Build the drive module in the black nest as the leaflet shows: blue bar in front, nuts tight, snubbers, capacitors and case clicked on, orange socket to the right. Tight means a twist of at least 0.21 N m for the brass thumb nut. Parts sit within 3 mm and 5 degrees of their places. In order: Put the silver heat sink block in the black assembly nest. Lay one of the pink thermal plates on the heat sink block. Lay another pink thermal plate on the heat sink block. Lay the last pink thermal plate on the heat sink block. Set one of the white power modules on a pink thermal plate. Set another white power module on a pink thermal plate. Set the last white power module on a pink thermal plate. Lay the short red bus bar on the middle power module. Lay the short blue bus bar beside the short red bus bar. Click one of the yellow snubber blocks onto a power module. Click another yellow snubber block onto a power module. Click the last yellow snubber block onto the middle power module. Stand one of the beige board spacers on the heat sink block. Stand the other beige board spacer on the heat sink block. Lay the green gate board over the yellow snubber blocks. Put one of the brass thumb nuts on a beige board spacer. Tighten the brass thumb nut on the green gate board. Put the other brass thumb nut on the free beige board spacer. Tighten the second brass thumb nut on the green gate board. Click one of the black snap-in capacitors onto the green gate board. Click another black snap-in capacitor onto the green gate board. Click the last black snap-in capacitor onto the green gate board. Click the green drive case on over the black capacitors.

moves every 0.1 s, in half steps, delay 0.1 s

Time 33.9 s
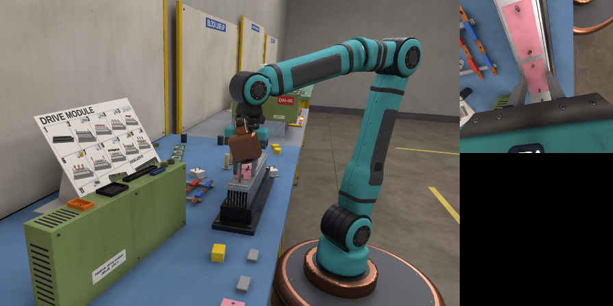C516 R509576464500600500597500474047

hold
hold
R502496500
R502484500
R502464496
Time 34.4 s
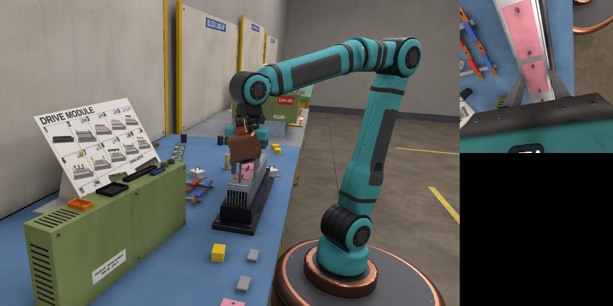C516 R509576464500600500596500473050

R501430488
R498402474500500500508
R495392444
R493398413
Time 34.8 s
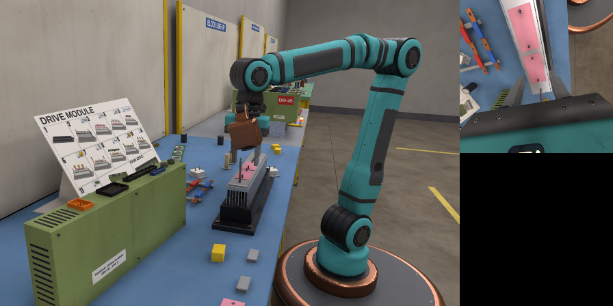C516 R509563461500600500596500473058

R491424383
R488452365
R486482355
R487500349
